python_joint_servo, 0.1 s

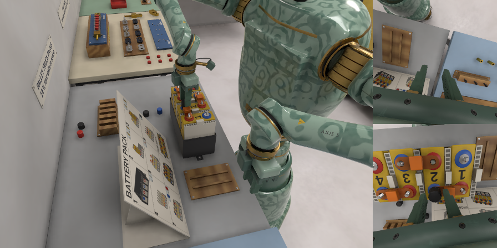R joints 117 27 -118 122 -104 77 -112, 372 -96 201, 1 0 -100, 1 100 0, 33. L joints 119 70 -118 129 121 -96 77, 364 301 216, 0 0 -100, 17 99 0, 32. Torso joints 354. Base. Camera 675 588 772, -30 -67 -68, -91 40 1
right.servo_j([2.049, 0.467, -2.057, 2.122, -1.822, 1.340, -1.957])
right.gripper.move(0.033)
left.servo_j([2.075, 1.214, -2.059, 2.257, 2.105, -1.670, 1.343])
left.gripper.move(0.032)
torso.move(0.354)
base.move(0.000, 0.000, 0.000)

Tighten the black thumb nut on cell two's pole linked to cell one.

right.servo_j([2.036, 0.471, -2.041, 2.119, -1.835, 1.362, -1.746])
right.gripper.move(0.000)
